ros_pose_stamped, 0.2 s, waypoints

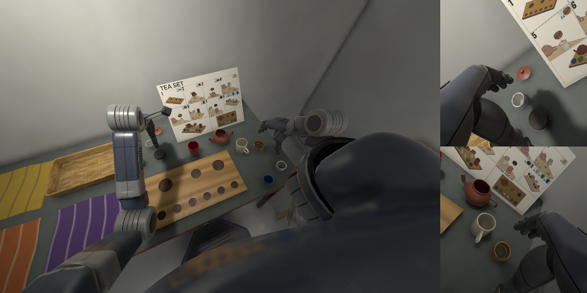R 329 -355 198, 0 0 -100, 100 0 0, 96, tips 15 -12 123, 21 106 124, 4 106 125, -13 107 122, -28 104 102. L 559 60 191, 0 0 -100, -100 0 0, 96, tips 15 12 123, 21 -106 124, 4 -106 125, -13 -107 122, -28 -104 102. Base. Head -25 56. Camera 99 -31 674, 50 -23 -83, -42 -91 0
right_pose: {position: {x: 0.3288, y: -0.3552, z: 0.1981}, orientation: {x: -0.707, y: -0.707, z: 0.001, w: 0.002}}
right_gripper: {position: 0.0960}
right_thumb: {thumb_x: 0.0149, thumb_y: -0.0120, thumb_z: 0.1231}
right_index: {index_x: 0.0211, index_y: 0.1056, index_z: 0.1242}
right_middle: {middle_x: 0.0039, middle_y: 0.1063, middle_z: 0.1253}
right_ring: {ring_x: -0.0125, ring_y: 0.1067, ring_z: 0.1216}
right_little: {little_x: -0.0282, little_y: 0.1043, little_z: 0.1022}
left_pose: {position: {x: 0.5594, y: 0.0599, z: 0.1915}, orientation: {x: 0.707, y: -0.707, z: -0.002, w: 0.001}}
left_gripper: {position: 0.0960}
left_thumb: {thumb_x: 0.0150, thumb_y: 0.0120, thumb_z: 0.1231}
left_index: {index_x: 0.0211, index_y: -0.1057, index_z: 0.1242}
left_middle: {middle_x: 0.0040, middle_y: -0.1062, middle_z: 0.1253}
left_ring: {ring_x: -0.0126, ring_y: -0.1069, ring_z: 0.1215}
left_little: {little_x: -0.0282, little_y: -0.1044, little_z: 0.1022}
base: {forward: 0.0000, left: 0.0000, turn_left: 0.000}
head: {pan: -0.435, tilt: 0.981}

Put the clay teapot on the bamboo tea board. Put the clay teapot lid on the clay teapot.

right_pose: {position: {x: 0.3285, y: -0.3551, z: 0.1982}, orientation: {x: -0.707, y: -0.707, z: 0.000, w: 0.001}}
left_pose: {position: {x: 0.5590, y: 0.0601, z: 0.1918}, orientation: {x: 0.707, y: -0.707, z: 0.000, w: 0.000}}
base: {forward: 0.0112, left: -0.0025, turn_left: -0.028}
